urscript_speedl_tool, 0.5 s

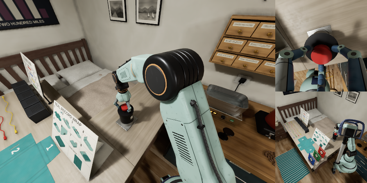R -88 539 450, 1 100 0, 99 -1 12, 64, tips 0 -40 146, 35 20 146, -34 20 146. Base. Camera 719, 0 66 75, 100 0 0

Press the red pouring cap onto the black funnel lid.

speedl(in_tool([0.000, 0.000, -0.020, 0.00, 0.00, 0.00]), a=5)
rq_move(112)
set_thumb([0.000, 0.002, 0.000])
set_index([-0.002, -0.001, 0.000])
set_middle([0.002, 0.001, 0.000])
set_base([0.000, 0.000, 0.000])
